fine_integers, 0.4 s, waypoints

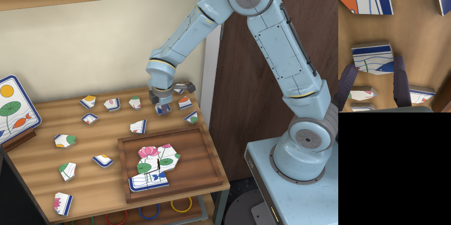R 432 -250 869, 0 0 -100, -23 97 0, 55. Base. Camera 568 486 1648, -14 -67 -73, -98 21 -1
43235,-24967,86872,3554,-31181,9,5540,0,0,0

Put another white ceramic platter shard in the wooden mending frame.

43227,-24955,88360,3560,-31187,21,5040,2,16,0
